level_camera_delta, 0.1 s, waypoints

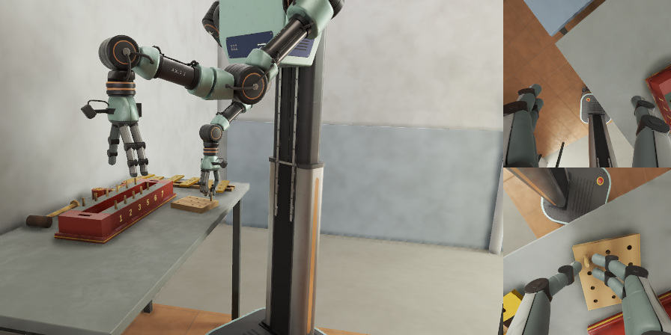R -155 405 1478, 0 100 -9, -58 -7 -81, 14, tips 0 -16 146, 12 15 146, -12 14 146. L -276 167 831, 0 100 0, -64 0 77, 126, tips 0 75 145, 12 -74 147, -12 -74 147. Base. Camera 1222, 0 20 98, 100 -2 0

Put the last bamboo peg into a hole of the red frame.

R500500500500500500490t500506499i500495500m500496500 L500500500500500500500 B500500500
